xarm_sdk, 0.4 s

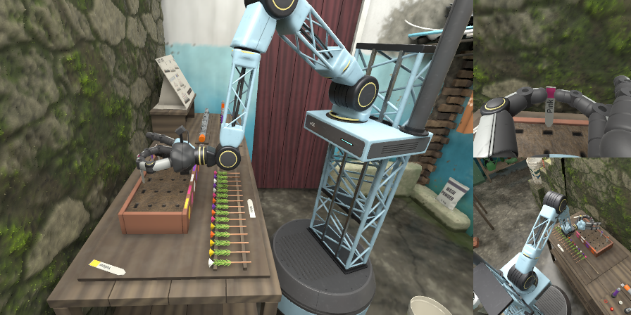R 869 25 207, 96 -26 -5, -26 -96 0, 11, tips 0 -20 158, 30 115 164, 0 13 160, -30 116 164. Camera 812 753 553, -31 -84 -44, -94 33 4
arm.set_servo_cartesian([868.5, 25.2, 206.8, 177.2, -87.3, -12.6])
arm.set_gripper_position(59)
arm.move_thumb(0.0, -20.4, 157.9)
arm.move_index(30.3, 115.3, 164.3)
arm.move_middle(0.0, 13.4, 160.1)
arm.move_ring(-30.3, 115.8, 164.0)

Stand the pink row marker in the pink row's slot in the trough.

arm.set_servo_cartesian([870.0, 25.2, 198.2, 176.8, -87.7, -12.2])
arm.set_gripper_position(41)
arm.move_thumb(0.0, -19.0, 156.8)
arm.move_index(30.3, 114.8, 164.8)
arm.move_middle(0.0, 11.5, 159.1)
arm.move_ring(-30.3, 115.7, 164.1)
